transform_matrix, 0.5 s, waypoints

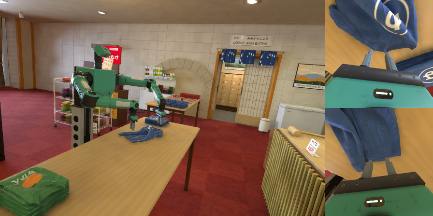R 542 -133 95, 1 2 -100, 75 -67 0, 38. L 666 200 92, 0 2 -100, -77 64 1, 38. Base. Camera 1246 -1415 593, -33 92 -20, 93 35 10
right matrix: 0.666 0.746 0.011 0.542 0.746 -0.666 0.017 -0.133 0.020 -0.003 -1.000 0.095; gripper: 0.038
left matrix: -0.642 -0.767 0.004 0.666 -0.767 0.642 0.015 0.200 -0.014 0.007 -1.000 0.092; gripper: 0.038
base: 0.000 0.000 0.000

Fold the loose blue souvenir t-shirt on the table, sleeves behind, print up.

right matrix: 0.666 0.746 -0.003 0.530 0.746 -0.666 0.001 -0.151 -0.001 -0.003 -1.000 0.090
left matrix: -0.666 -0.746 0.002 0.678 -0.746 0.666 0.004 0.193 -0.004 0.001 -1.000 0.092
base: 0.000 0.001 0.000
